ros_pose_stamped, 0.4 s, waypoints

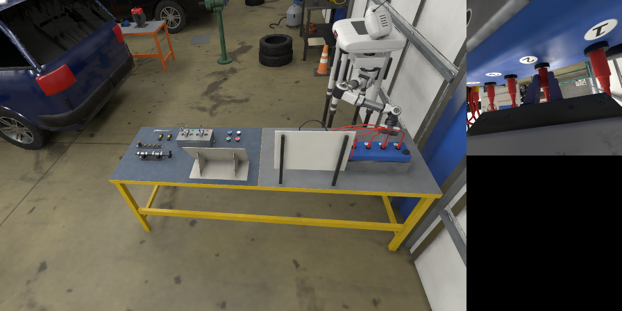R 805 23 173, 73 -29 -61, 36 93 -1, 16. Base. Camera 2133 -693 1356, -70 -15 -69, -12 99 -10
pose: {position: {x: 0.8051, y: 0.0232, z: 0.1731}, orientation: {x: 0.160, y: 0.884, z: -0.085, w: 0.431}}
gripper: {position: 0.0162}
base: {forward: 0.0000, left: 0.0000, turn_left: 0.000}

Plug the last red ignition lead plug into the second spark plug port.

pose: {position: {x: 0.8052, y: 0.0231, z: 0.1752}, orientation: {x: 0.159, y: 0.884, z: -0.087, w: 0.431}}
gripper: {position: 0.0302}
base: {forward: 0.0001, left: 0.0000, turn_left: 0.000}
